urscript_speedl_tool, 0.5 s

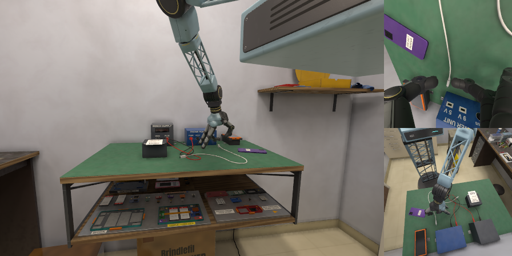R 173 191 998, 23 93 28, -93 29 -20, 26, tips 0 -33 158, 30 122 159, 0 17 160, -30 120 161. Camera 1076, 0 12 99, 100 -1 0

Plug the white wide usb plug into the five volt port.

speedl(in_tool([0.097, -0.026, 0.019, -0.56, -0.09, -0.12]), a=5)
rq_move(226)
set_thumb([0.000, 0.015, 0.000])
set_index([0.000, 0.000, 0.000])
set_middle([0.000, 0.000, 0.000])
set_ring([0.000, 0.000, 0.000])
